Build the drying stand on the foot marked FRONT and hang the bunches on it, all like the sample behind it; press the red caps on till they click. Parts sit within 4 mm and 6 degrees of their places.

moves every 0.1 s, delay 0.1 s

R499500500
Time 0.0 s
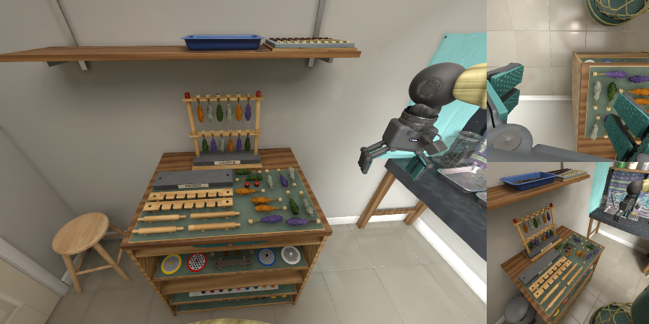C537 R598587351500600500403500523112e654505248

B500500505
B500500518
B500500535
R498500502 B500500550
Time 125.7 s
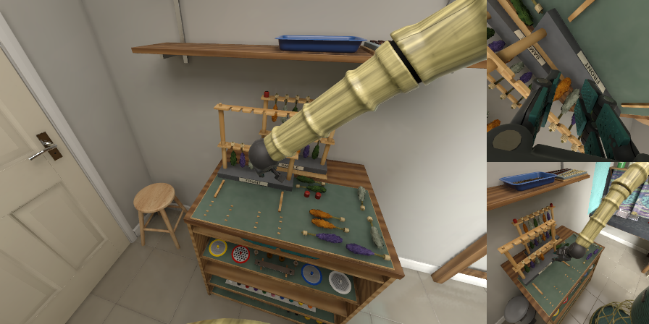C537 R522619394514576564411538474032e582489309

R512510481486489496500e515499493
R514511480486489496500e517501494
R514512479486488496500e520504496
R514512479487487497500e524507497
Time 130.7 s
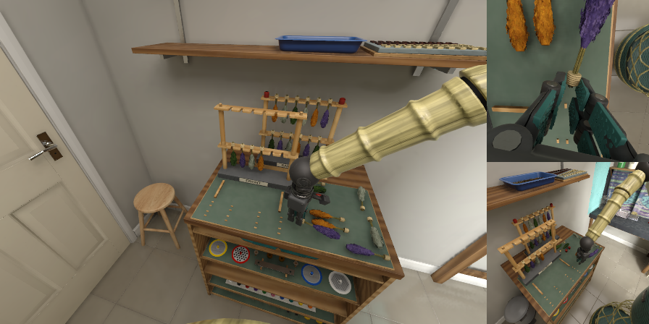C537 R546643357510599511440515421016e612501305

R489485517511515499500e473481498
R489485517511514500500
R490485519512514501500
R489485519513514501500
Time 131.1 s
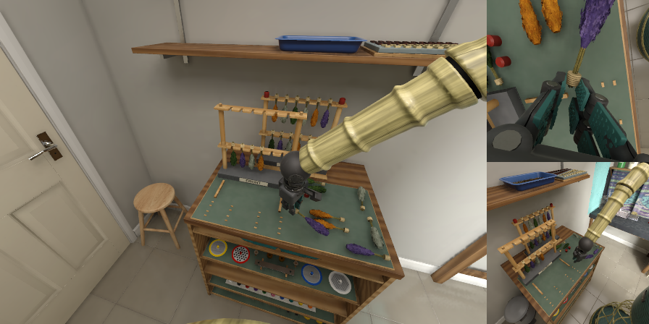C537 R542637365515596524424527440016e600493304

R488485520514513501500e474487498
R488485521514512502500e477490499
R490486522514511503500e479491499
R490486521515511503500e481494501
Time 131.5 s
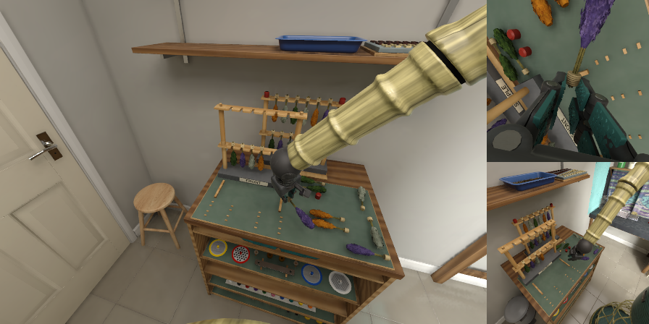C537 R537629375519589542413535465016e586486303

R490486521516510503500
R490486521516510503500
R491487521516509503500
R491488521517508504500
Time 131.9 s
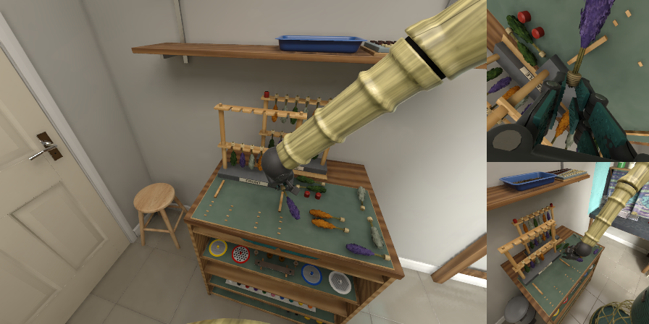C537 R533624384523579557408537485016e581485304

R491488521517508504500
R492488521517508504500
R493489521517507504500
R493489520518506504500
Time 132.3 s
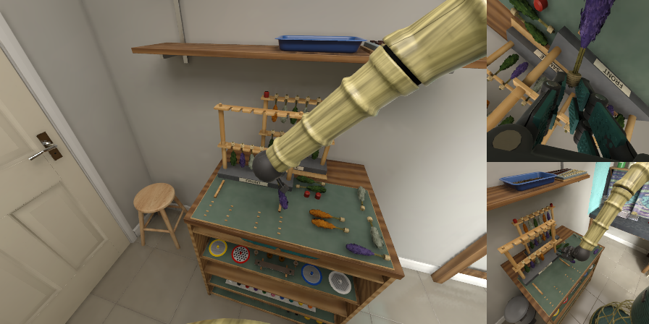C537 R530619393526564572406533505016e577487308

R494490519518505503500
R495491518518505503500
R496492517518505504500
R497492517518504504500
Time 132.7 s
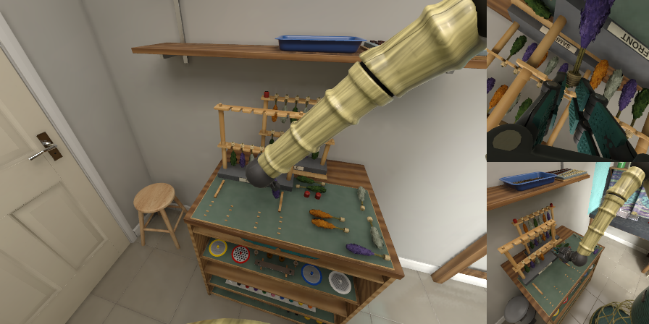C537 R527615401530545584405525520016e574493314

R498493516518504503500
R499494515518503503500
R499495514518503503500
R501495513518503503500
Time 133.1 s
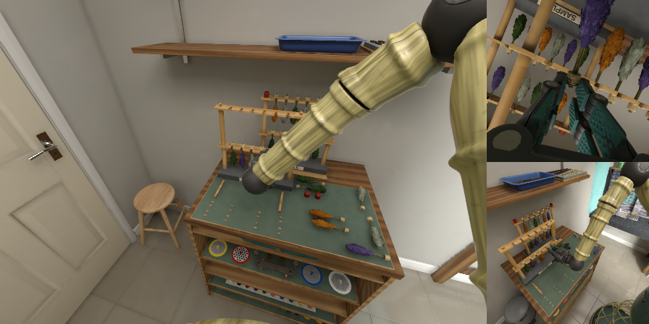C537 R527611408533523592406513531016e570499321

R501497510516502502500
R502498508514501502500
R501499505510501501500
R501500503505501500500
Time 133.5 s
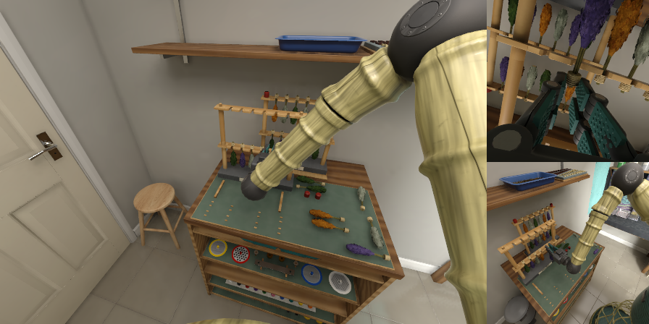C537 R527610413535503594406502535016e566507327

R500500501502500500500
R500499500501500500500
hold
hold
R502500506
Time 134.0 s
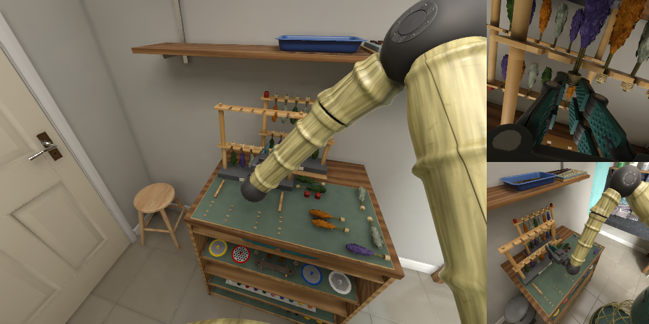C537 R527610413535500594406501535016e564509329

R504499512
R506499517
R506500518
R505500516
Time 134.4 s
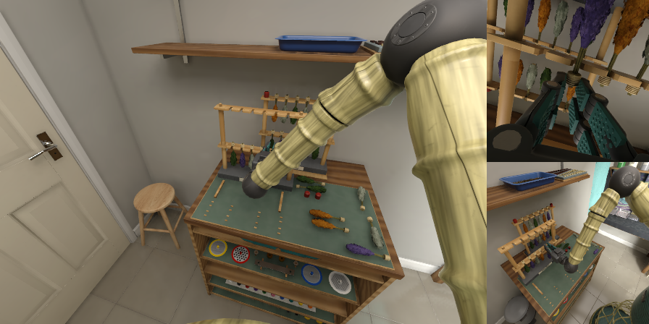C537 R529610419535500594406501535016e565510330

R503501512
R501502507
R500503502500500500512
R500502500
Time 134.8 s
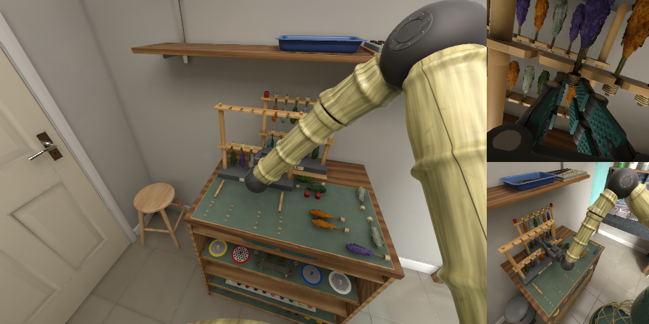C537 R531610423535500594406501535016e566511330

hold
hold
R499499498
R497498492
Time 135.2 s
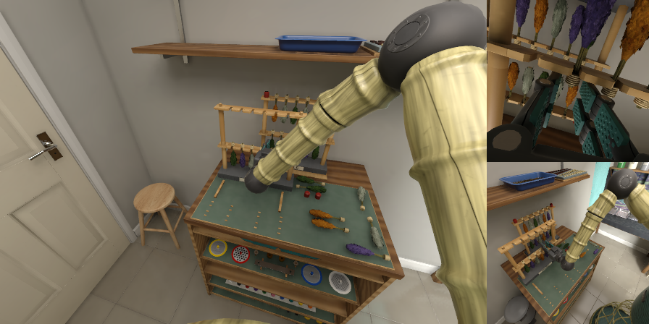C537 R531611423535500594406501535028e566512331

R494498483500500500504
R491497474499501501500
R490497471498502503500
R495499476496506507500e510497497
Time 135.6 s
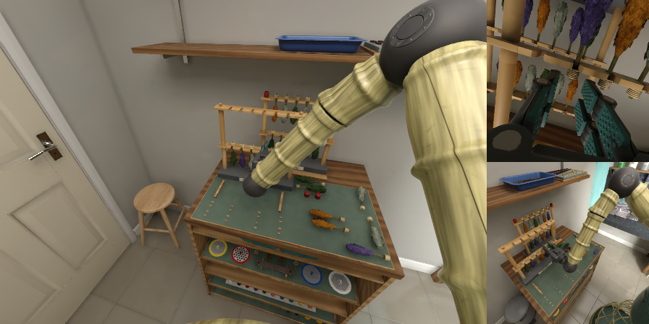C537 R528610415536501593407500536032e565508329

R502501483494509511500
R507503487493510513500
R510504488493510513500
R512505488493511513500
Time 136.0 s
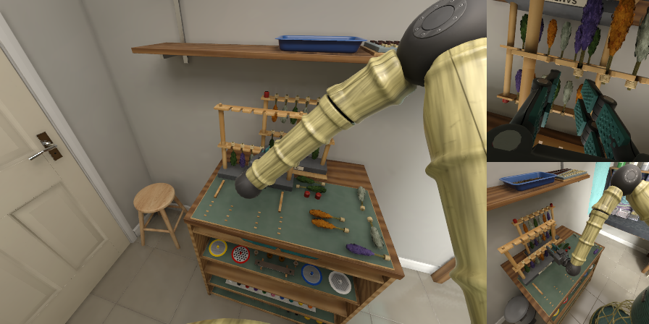C537 R528611408545513588412490546032e571509328

R514506489493511513500
R516507490493510513500
R518508490493510513500
R520508491493510513500
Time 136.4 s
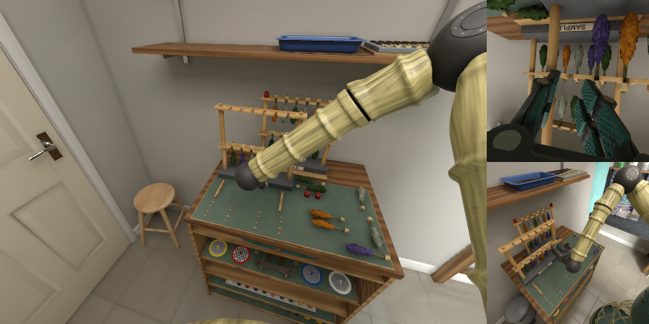C537 R534613403553532578423479561032e583510326

R521508492493510513500e536510493
R523509493493511513500
R525509494493511514500
R525509495493510513500
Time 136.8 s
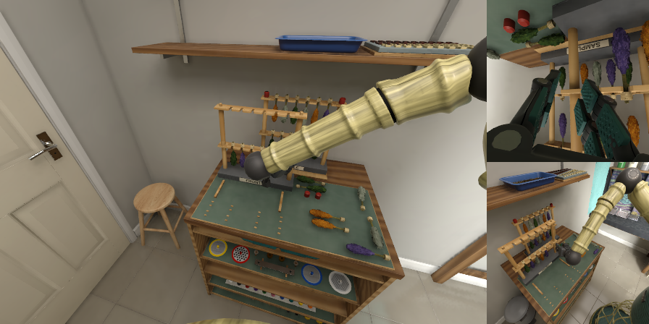C537 R543617399556550565439472574032e598514323

R525510496493510513500
R526511497494511513500e536515489
R528511499494511513500e537517488
R529512499493510513500e535516487
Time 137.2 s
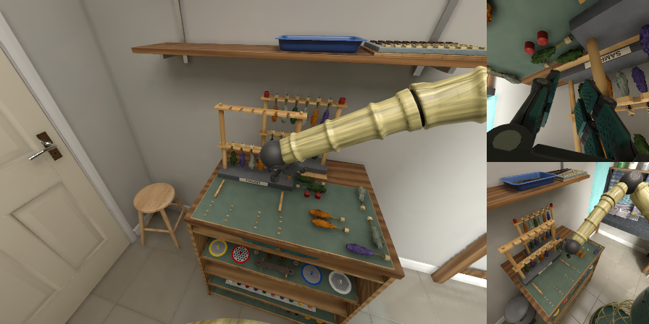C537 R555621397554567551458469585032e613519318

R528511500493510514500e534516486
R528511502494511513500e531518487
R529513504493511513500e530519487
R529513505493510513500e528520487
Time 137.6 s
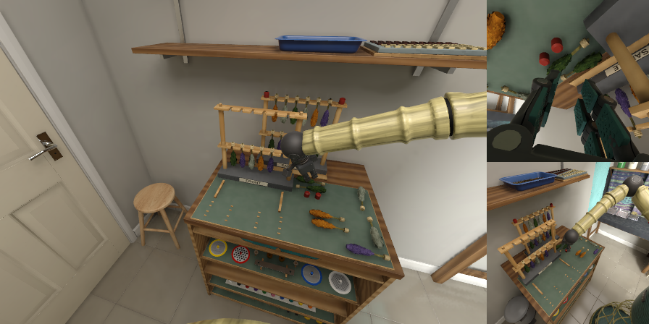C537 R569627397544583534481472594032e630529311

R528512507494510513500e526520488
R528513508494511513500e524521489
R529513510494511513500e521521490
R528514512494511513500e518522492
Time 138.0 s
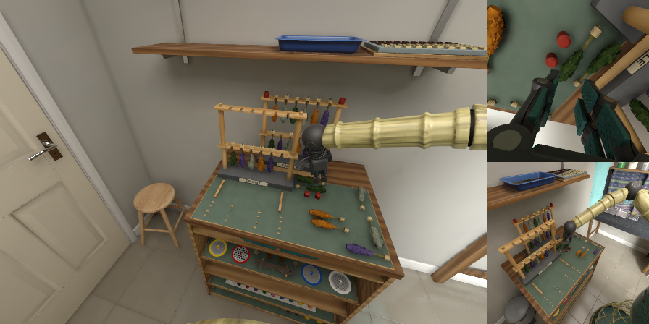C537 R579632400533592521499479598032e638535307

R527513514494510513500e515523495
R527513516494510513500e513525498
R526513518494511513500
R522512519495510511500
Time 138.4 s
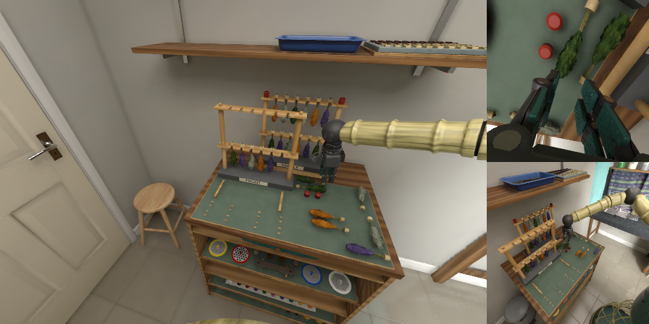C537 R592638406516598508518490598032e645545305

R517510517496508509500
R510506512498505506500
R506503507499503503500
R503501503500501501500
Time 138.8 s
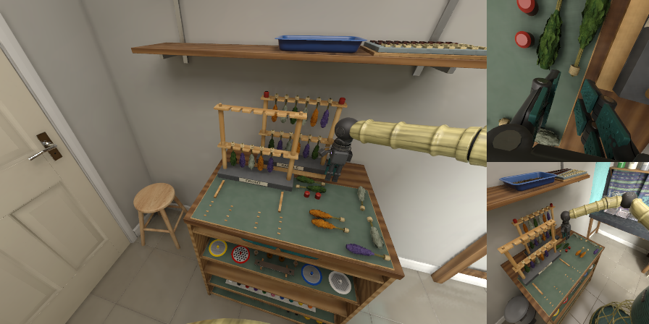C537 R600643412502600500530500595032e646553307

hold
R499500500500500500500
R499500499
R500501500
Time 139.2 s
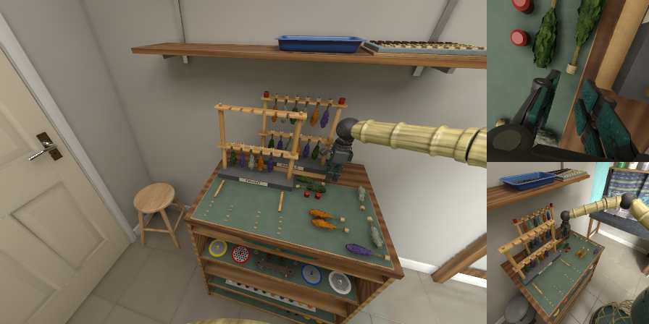C537 R600644413500600499531500595032e646553307

R500510500500499500500e501508501
R500520500500498500500e500512504
R501526500e500513504
R500524501500499500500e499511504
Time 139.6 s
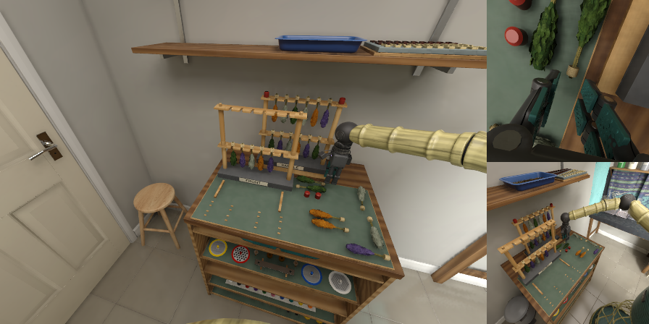C537 R601651413500600499530501596032e646557308

R499519500e499511504
R499512499
R499507499
R500503500
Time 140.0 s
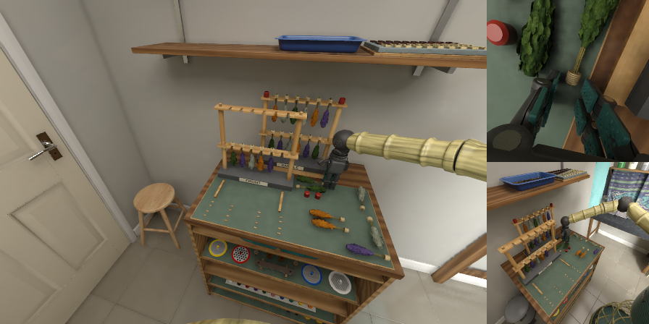C537 R601657413500600499529501596032e646561309

hold
hold
R499500500500500500482
hold
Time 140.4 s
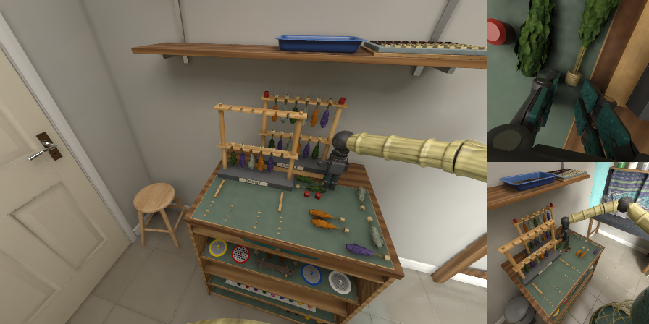C537 R601657413500600499529501596032e645561309

hold
hold
R499498499
R499490499
R500481500500500499500
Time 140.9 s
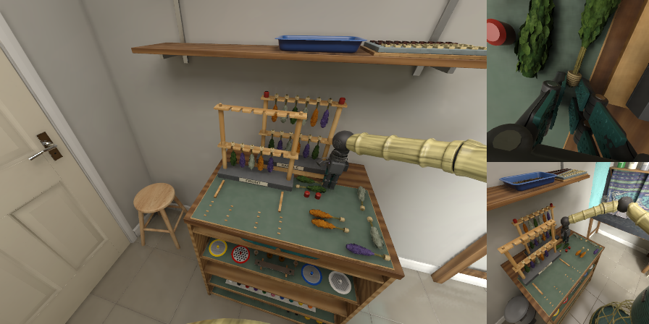C537 R601657413500600499529501596016e645560309

R500474499502499495500
R500472496503497491500e499479495
R499472493504495487500e498476494
R496474490505493485500e495472495
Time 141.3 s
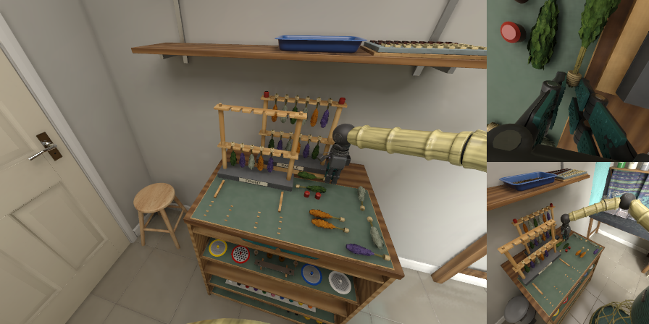C537 R601648413507600502527496596016e645554308

R492476488506492484500e492471497
R488477487506492484500e491472497
R485479487506492484500e489474499
R484481487506491484500
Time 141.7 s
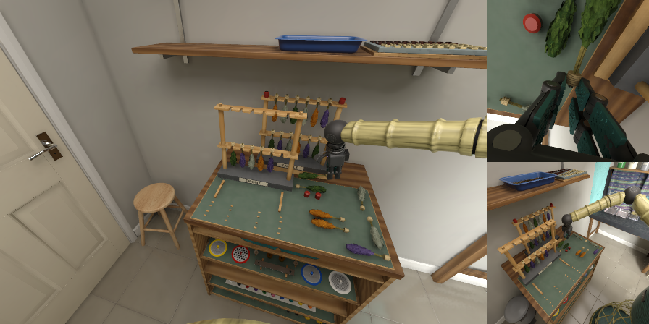C537 R597636407532594514512481598016e641538306

R483482487505490485500
R481483487505490485500
R479484488506490485500
R478485489506490485500e482481506
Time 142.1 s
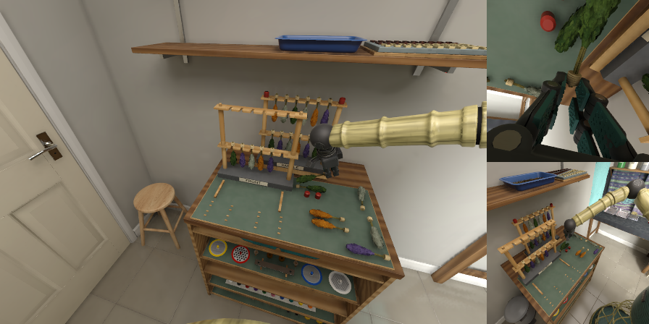C537 R591629402547584526494473596016e636530306

R477486490506490486500e481483507
R477488491506490486500e478483509
R477488493506490486500e475483509
R475488494506489486500e474484510
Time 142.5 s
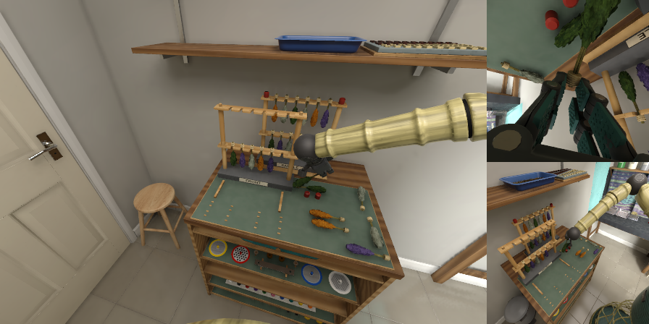C537 R580622398560567544470468590016e625521310

R475489495505489486500e473486511
R475490497505489486500e471487512
R476492499505489486500
R476491500506488486500
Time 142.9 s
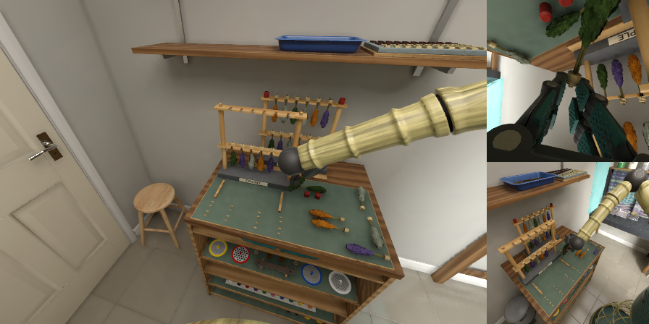C537 R570618396563552557452469582016e616516314

R475491502506488487500
R475492504506488487500
R475494506505488487500
R475494508505488486500e469496511
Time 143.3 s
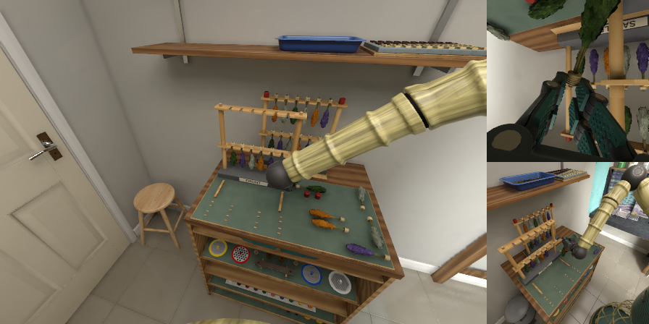C537 R560614397561534572432474569016e603511319

R476494510506488486500
R476495512505488487500
R476495514505488487500
R477495515505488487500
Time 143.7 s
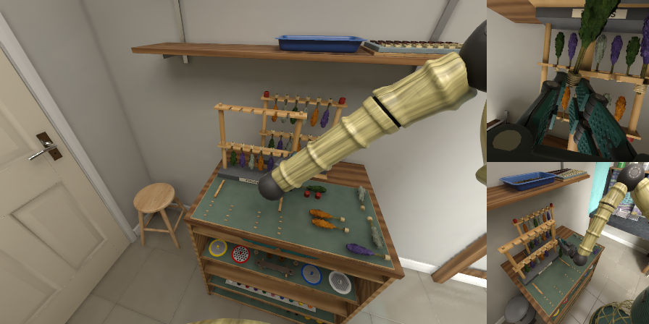C537 R549612402551516584417486553016e589509323

R480496515505489489500
R484497514504491491500
R489498510502494494500
R493499506501496496500
